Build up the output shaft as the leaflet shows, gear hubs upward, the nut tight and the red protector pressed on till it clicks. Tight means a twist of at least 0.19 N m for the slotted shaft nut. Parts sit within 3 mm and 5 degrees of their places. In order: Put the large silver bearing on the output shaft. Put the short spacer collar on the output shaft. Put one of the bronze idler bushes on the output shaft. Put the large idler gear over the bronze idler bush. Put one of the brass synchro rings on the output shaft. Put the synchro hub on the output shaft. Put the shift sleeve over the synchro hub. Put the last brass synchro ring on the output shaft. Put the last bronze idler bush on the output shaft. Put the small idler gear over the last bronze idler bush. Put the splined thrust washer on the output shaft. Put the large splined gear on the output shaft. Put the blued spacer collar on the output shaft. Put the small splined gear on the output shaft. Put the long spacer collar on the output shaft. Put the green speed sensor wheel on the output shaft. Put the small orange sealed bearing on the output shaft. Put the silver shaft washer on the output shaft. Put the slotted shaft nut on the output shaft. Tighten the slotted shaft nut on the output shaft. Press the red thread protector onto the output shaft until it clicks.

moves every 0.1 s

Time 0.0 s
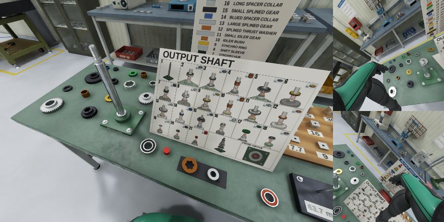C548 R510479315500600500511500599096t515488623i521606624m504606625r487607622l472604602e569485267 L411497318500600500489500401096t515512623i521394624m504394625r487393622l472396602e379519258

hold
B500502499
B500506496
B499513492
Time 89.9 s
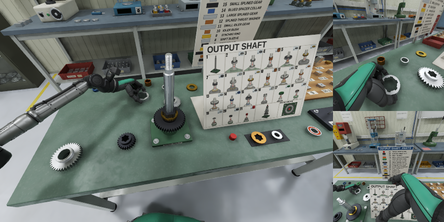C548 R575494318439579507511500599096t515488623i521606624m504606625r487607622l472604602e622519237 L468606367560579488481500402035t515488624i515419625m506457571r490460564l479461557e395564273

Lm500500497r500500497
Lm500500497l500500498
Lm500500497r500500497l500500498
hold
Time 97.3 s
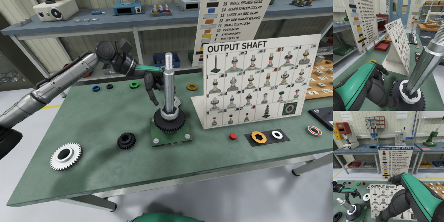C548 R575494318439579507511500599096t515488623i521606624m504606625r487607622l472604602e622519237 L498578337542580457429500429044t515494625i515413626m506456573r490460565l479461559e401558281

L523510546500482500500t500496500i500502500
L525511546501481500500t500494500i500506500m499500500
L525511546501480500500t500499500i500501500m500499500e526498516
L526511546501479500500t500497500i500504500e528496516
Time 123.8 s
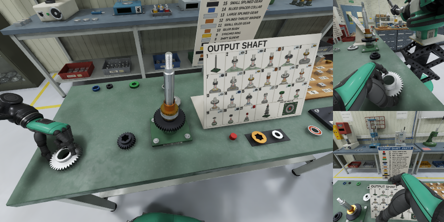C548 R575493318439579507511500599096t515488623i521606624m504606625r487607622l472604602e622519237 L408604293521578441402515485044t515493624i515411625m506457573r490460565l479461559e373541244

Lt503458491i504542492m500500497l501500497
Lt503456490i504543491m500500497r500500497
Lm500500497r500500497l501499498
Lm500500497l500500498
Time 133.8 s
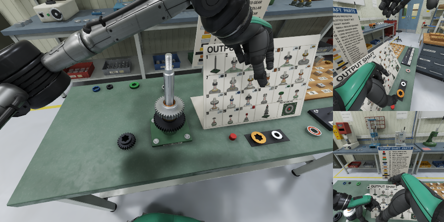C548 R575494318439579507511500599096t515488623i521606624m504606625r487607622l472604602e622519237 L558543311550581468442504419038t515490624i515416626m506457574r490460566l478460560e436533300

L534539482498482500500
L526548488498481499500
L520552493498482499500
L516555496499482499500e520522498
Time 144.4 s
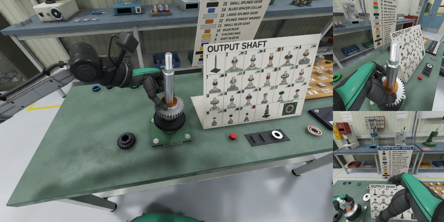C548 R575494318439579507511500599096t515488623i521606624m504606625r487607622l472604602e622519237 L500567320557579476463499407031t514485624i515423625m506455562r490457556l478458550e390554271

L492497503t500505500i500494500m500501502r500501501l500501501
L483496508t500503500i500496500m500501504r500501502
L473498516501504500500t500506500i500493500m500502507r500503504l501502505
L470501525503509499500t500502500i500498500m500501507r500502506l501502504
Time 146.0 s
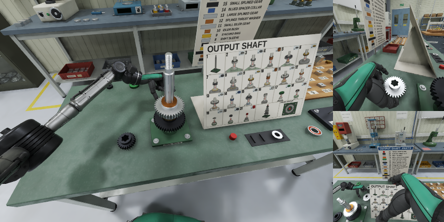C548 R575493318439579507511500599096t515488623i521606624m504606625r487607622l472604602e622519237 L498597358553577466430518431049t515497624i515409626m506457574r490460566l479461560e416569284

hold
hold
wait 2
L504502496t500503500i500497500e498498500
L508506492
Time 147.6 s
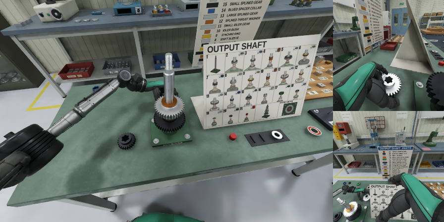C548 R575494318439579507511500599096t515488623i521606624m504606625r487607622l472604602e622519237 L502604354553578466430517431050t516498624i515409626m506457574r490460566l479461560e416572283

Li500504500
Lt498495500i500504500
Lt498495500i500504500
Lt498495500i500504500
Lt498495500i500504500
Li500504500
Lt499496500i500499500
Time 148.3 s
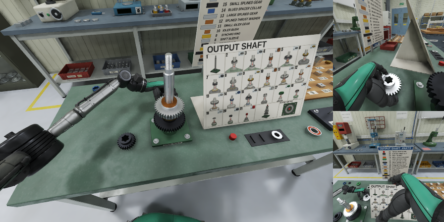C548 R575494318439579507511500599096t515488623i521606624m504606625r487607622l472604602e622519237 L503604354553578466430517431039t516490624i515415626m506457574r490460566l479461560e416572283

Lt499496500i500499500
Lt499496500
Lt499501500
Lt500489499i501512499m500500499r500500499l500500499
Lt500477496i502524497m500500497r500500497l500500497
Lt501467493i503533494l501500497
Lm500500497r500500497
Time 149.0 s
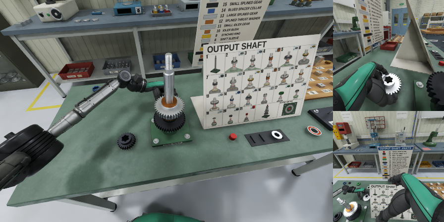C548 R575494318439579507511500599096t515488623i521606624m504606625r487607622l472604602e622519237 L503604354553578466430518431035t516487624i516417625m506457571r490460563l479461557e416572283

L500500500t502466492i503535493m500500497r500500497l501499497
Lm500500497
Lm500500497r500500497l500500498
L500499500m500500497r500499497l500500498
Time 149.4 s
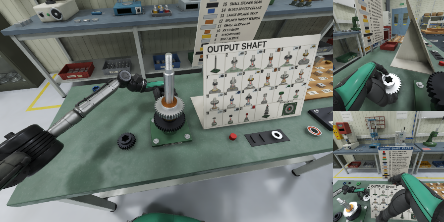C548 R575494318439579507511500599096t515488623i521606624m504606625r487607622l472604602e622519237 L502604354553578466430518431035t517486624i516417626m506457567r490460560l479461554e416572283

L500496500
L500491500m500500497r500499498l500499498
L500486500
L500478499i503534492m500499498r499499498l500499499
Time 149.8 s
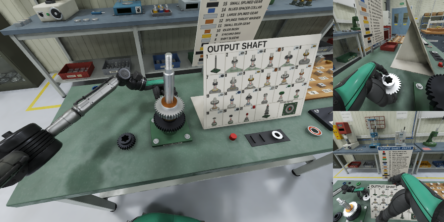C548 R575494318439579507511500599096t515488623i521606624m504606625r487607622l472604602e622519236 L502601354553578466430517431035t515487625i516417626m506456564r490459557l479460552e416571283

L499471497
L497462495500501500500
L495456492
L493451488e483483501
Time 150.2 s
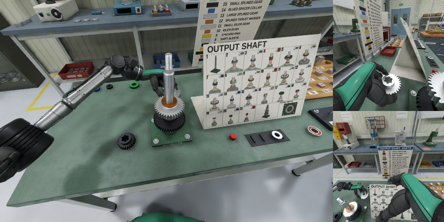C548 R575494318439579507511500599096t515488623i521606624m504606625r487607622l472604602e622519237 L501586352552578465429517431035t515487625i515417625m506456563r490458556l478459552e412567283

L491447485500501500500e481481499
L489445483500502500500e483480499
L488443482e485481499
L487444482500502499500e486481499
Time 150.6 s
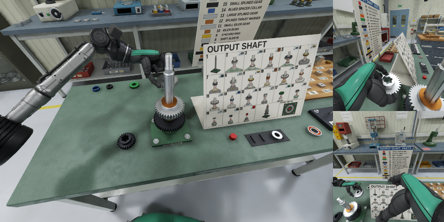C548 R575494318439579507511500599096t515488623i521606624m504606625r487607622l472604602e622519237 L497564345552578465429517432035t515487625i515417625m506456563r490458556l478459552e405559283

L486445483500502499500e488481500
L486445482500503500500e490480500
L487446480500504500500e493480501
L490448479500504500500t504466491m500499499r500499499l500499499
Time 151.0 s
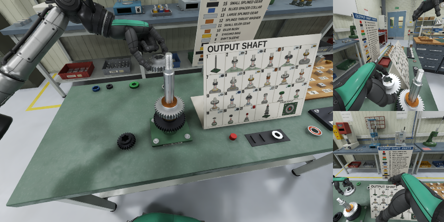C548 R575494318439579507511500599096t515488623i521606624m504606625r487607622l472604602e622519237 L491543337551578463426517435035t515487625i515417625m506455563r490458556l478459551e401552283

L493453480500504500500
L496460482500503500500
L498468485500503500500
L499475488
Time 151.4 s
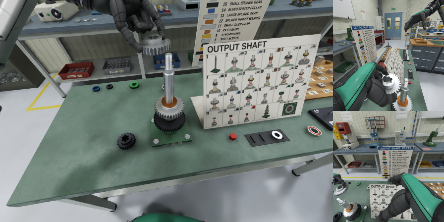C548 R575494318439579507511500599096t515488623i521606624m504606625r487607622l472604602e622519237 L490529331549578461423517438035t516486624i515417625m506455563r490457556l478458551e400546284

L499482491500502499500
L499488494
hold
hold
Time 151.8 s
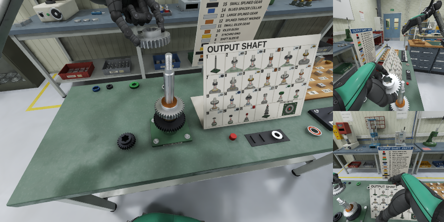C548 R575494318439579507511500599096t515488623i521606624m504606625r487607622l472604602e622519237 L489525329549578460423517439035t516486624i515417625m506455563r490457556l478458551e401544285

hold
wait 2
L503498495
L507498490501499501500
L512498484502499502500
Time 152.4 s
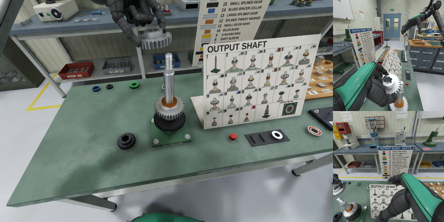C548 R575494318439579507511500599096t515488623i521606624m504606625r487607622l472604602e622519237 L491525327548578461423517439035t516486624i515417625m506455563r490457556l478458551e400544285

L516498480502498503500
L518501477502498503500
L517506478502498503500
L511515486e494503495
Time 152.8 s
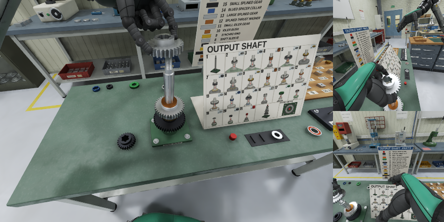C548 R575494318439579507511500599096t515488623i521606624m504606625r487607622l472604602e622519237 L497527319546581464424515437035t516486624i515417625m506455563r490457556l478458551e400544284

L504523494e492507492
L500525500
L499519500
L499513500
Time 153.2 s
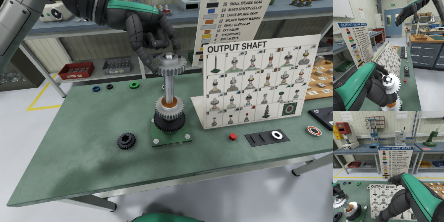C548 R575494318439579507511500599096t515488623i521606624m504606625r487607622l472604602e622519237 L499536317546581464424515437035t516486624i515417625m506455563r490457556l478458551e397547281

L500510499
L500509499
L500509499
L499512500
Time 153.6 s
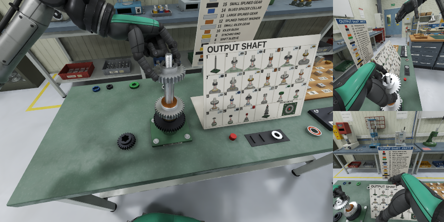C548 R575494318439579507511500599096t515488623i521606624m504606625r487607622l472604602e622519237 L499541317546581464424515437035t516486624i515417625m506455563r490457556l478458551e396549280

L500518500
L500525500
L499530500
L499531500
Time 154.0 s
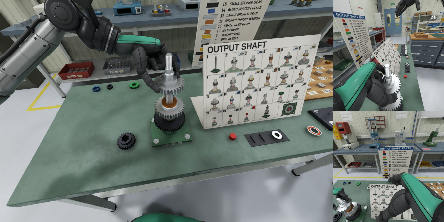C548 R575494318439579507511500599096t515488623i521606624m504606625r487607622l472604602e622519237 L499551317546581464424515437035t517486624i515417625m506455563r490457556l478458551e394553277

L500528500
L500522500
L499516500e496502495
L499511500
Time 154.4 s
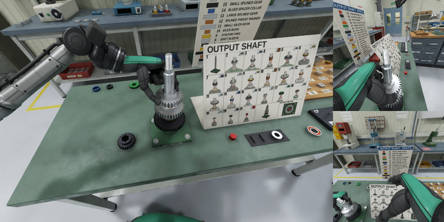C548 R575494318439579507511500599096t515488623i521606624m504606625r487607622l472604602e622519237 L499561317546581464424515437035t517486624i515417625m506455563r490457556l478458551e393556274

L499508500
hold
L499500500
L500500500
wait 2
L500500500500500501500t501483497i501518498
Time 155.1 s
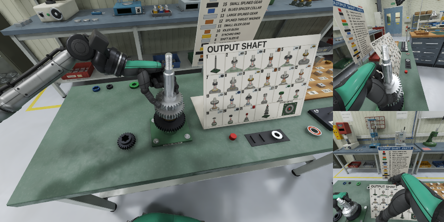C548 R575494318439579507511500599096t515488623i521606624m504606625r487607622l472604602e622519237 L499563317546581465424516437035t517486624i515417625m506455563r490457556l478458551e392556273

Lt499500500i500501500
Lt500501500i500499500
Lt500501500i500498500
L500499500t500501500i500498500
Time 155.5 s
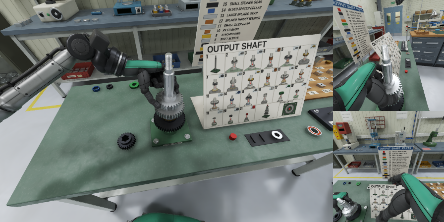C548 R575494318439579507511500599096t515488623i521606624m504606625r487607622l472604602e622519237 L498563318545582465424515437039t517489624i515415625m506455563r490457556l478458551e392556274

L499498501t500502500i500498500
L494497506t500510500i500492500m500501504r500501504l501501503
L488496513t499506500i500495500m500501506l500501503
L477495522500498500500t499508500i500492500m500500506r500502507l501502506
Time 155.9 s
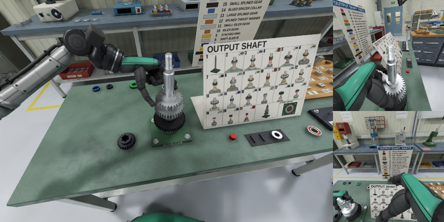C548 R575494318439579507511500599096t515488623i521606624m504606625r487607622l472604602e622519237 L495562321545582465424515437049t516496624i515408626m506456567r490458559l478459553e392556274

L468496529499495500500t499503500i500497500m500500506l500501503
L460502531499491500500i499500500m500501505r500500503l500500503
L455509529498487501500t499498500i500502500m500501505r500500504l501501504
L453513528498485501500t500499500i499500500l501501503
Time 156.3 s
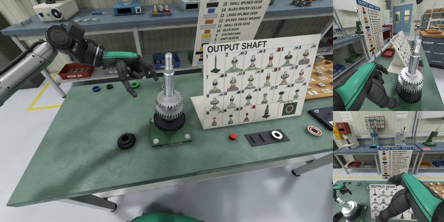C548 R575494318439579507511500599096t515488623i521606624m504606625r487607622l472604602e622519237 L479564334550581470434513426051t515498624i515407626m506456574r490459565l479461559e388554269

L452514528498484501500t500492501i500507501m499500500r500500501l501501501
L453514528498484501500t500498500i500501500m499500500r500500501l500500501e486490483
L452515527498484501500t500497500i501502500m500500501r500501500
L452515527498484501500i500501499m501500500
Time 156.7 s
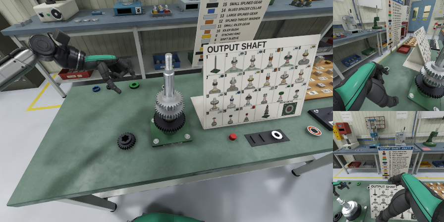C548 R575494318439579507511500599096t515488623i521606624m504606625r487607622l472604602e622519237 L460570346555581479452510413046t515494625i515410626m506457575r490460566l479461560e382551262

L453515527498484501500t500498500
L453514528498484500500i500503500
L453515527498484500500t500495500i500506501r500499499l500500499
L452515527498484500500t500484499i501516500m500500497r500499498l501500497
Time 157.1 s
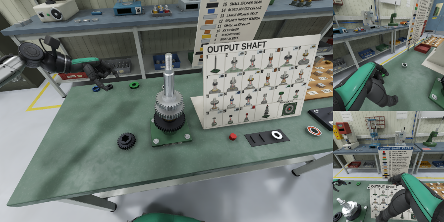C548 R575494318439579507511500599096t515488623i521606624m504606625r487607622l472604602e622519237 L440576357559580489472507404039t515490625i515416626m507456574r490460566l478461560e380550259

L453515527498484500500t500498500i500503500m499500500r500499500l501500500
L453514528498484500500t500498499i500502499m500500501r500500501
L453514528498484500500t500504500i500496500m500500502l500500501
L453514528498483500500i500499500e505501509
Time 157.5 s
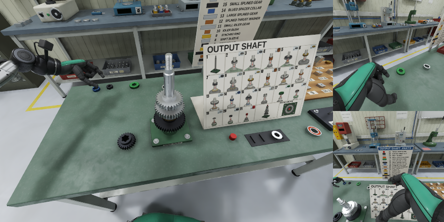C548 R575494318439579507511500599096t515488623i521606624m504606625r487607622l472604602e622519237 L421582369561580499494504400033t515486624i515419626m506456574r490460566l479461560e382552261

L453515527498483500500t500501500i500501500e506501511
L454515526498484499500i500501500
L457518525498485499500t500498500i500502500
L464522522499487500500t500495500i500504500m500500499
